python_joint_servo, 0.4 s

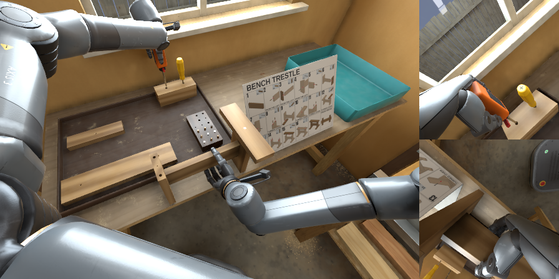R joints 65 36 -113 115 -16 -54 -75, 442 100 944, 74 67 -1, 0 -1 -100, 63, tips 17 5 124, 27 84 125, 6 84 124, -16 85 121. L joints 88 60 -107 64 73 -47 73, 765 430 1074, 3 2 -100, -81 -58 -4, 35, tips 22 -18 123, 26 -70 125, 6 -68 125, -14 -62 121. Torso joints 752. Base. Camera 121 21 1498, 57 17 -80, 29 -96 0
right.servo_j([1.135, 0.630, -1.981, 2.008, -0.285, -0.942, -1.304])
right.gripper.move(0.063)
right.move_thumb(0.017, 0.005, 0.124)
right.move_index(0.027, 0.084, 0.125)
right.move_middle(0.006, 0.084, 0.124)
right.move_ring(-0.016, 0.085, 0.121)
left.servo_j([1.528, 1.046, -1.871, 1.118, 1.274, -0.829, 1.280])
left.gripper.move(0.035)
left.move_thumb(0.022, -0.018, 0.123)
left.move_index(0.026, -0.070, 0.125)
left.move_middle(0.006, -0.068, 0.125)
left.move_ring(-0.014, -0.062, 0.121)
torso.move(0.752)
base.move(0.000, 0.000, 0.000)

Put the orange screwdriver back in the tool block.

right.servo_j([1.128, 0.629, -1.984, 2.000, -0.289, -0.935, -1.299])
right.gripper.move(0.048)
right.move_thumb(0.021, 0.056, 0.111)
right.move_index(0.028, 0.061, 0.122)
right.move_middle(0.003, 0.070, 0.122)
right.move_ring(-0.020, 0.079, 0.121)
left.servo_j([1.497, 1.026, -1.869, 1.096, 1.258, -0.808, 1.295])
left.gripper.move(0.020)
left.move_thumb(0.027, -0.061, 0.106)
left.move_index(0.024, -0.042, 0.114)
left.move_middle(0.006, -0.054, 0.119)
